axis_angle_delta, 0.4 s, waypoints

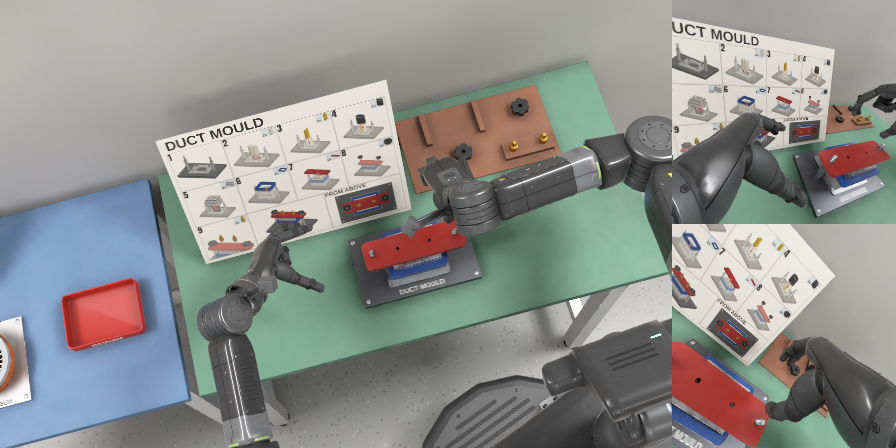R 485 -87 148, 0 -2 -100, 97 -24 1, 66, tips 15 6 124, 24 87 125, 6 87 125, -10 40 64, -22 40 58. L 531 164 141, -26 -70 -67, -94 34 0, 96, tips 15 11 123, 24 -102 125, 6 -105 125, -10 -40 66, -21 -39 59. Base. Camera 27 275 1641, 33 -11 -94, -56 -82 -10

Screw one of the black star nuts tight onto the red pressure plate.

right position: 5.2 -14.5 -3.7; rotation: 0.06 0.01 1.00 10.0; thumb: 0.0 0.0 0.0; index: -0.1 0.0 0.0; middle: 0.0 0.1 0.0; ring: 0.0 0.0 0.3; little: 0.1 -0.1 0.2
left position: 0.0 0.0 0.1; rotation: -0.67 -0.70 -0.26 0.1; gripper: 9.6; thumb: 0.0 0.0 0.1; index: -0.1 -0.1 -0.1; ring: 0.0 0.0 0.0; little: 0.0 0.0 0.0
base: 0.0 0.0 0.0
